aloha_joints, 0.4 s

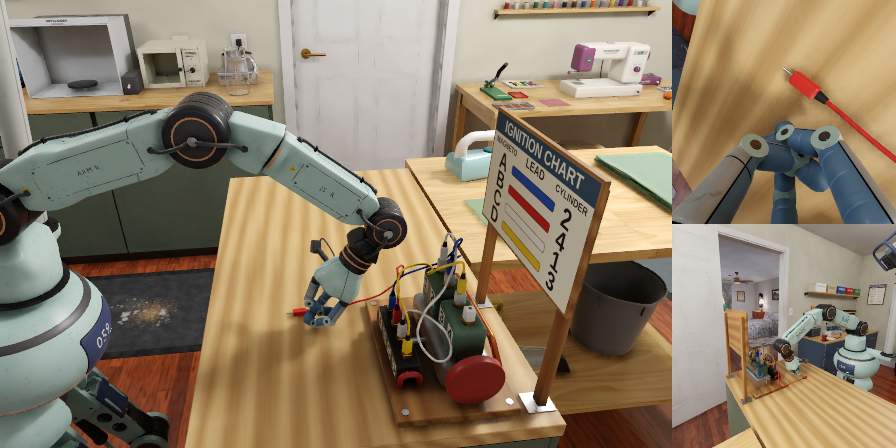R joints 6 59 61 -4 88 -7, 488 -71 879, -58 -2 -82, 82 3 -58, 15, tips 0 29 101, -13 -9 124, 2 0 138. Torso joints 292. Base. Camera 452 -806 1514, 11 86 -50, 99 -13 -1
[0.102, 1.026, 1.069, -0.064, 1.541, -0.122, 0.10, 0.000, 0.029, 0.101, -0.013, -0.009, 0.124, 0.002, 0.000, 0.138, 0.292, 0.000, 0.000, 0.000]

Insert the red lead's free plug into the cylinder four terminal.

[0.102, 1.027, 1.068, -0.064, 1.541, -0.123, 0.13, 0.000, 0.028, 0.103, -0.012, -0.007, 0.123, 0.008, -0.005, 0.133, 0.292, 0.000, 0.000, 0.000]
